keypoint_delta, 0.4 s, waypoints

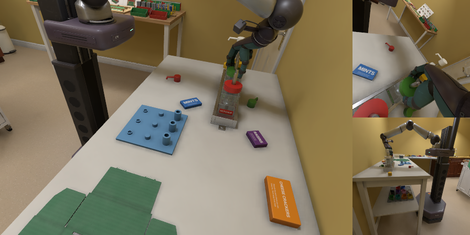R 233 286 638, 0 100 0, -26 0 97, 49, tips 15 15 124, 25 78 126, 6 79 125, -10 43 56, -22 42 51. Base. Camera 1289, 4 63 78, 100 -7 0

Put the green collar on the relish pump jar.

R500505501492499510509500484t502530493i498485497m500485496r500500500l500500500 B500500500
